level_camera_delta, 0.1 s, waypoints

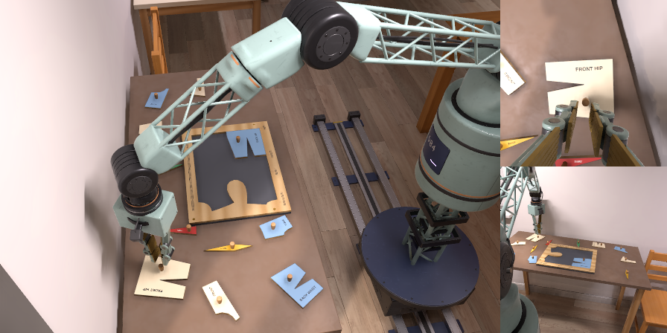R -237 1048 643, 1 100 1, -96 1 29, 21. Camera 1123, 0 74 68, 100 0 0

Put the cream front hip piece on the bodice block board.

R496511494498500502500
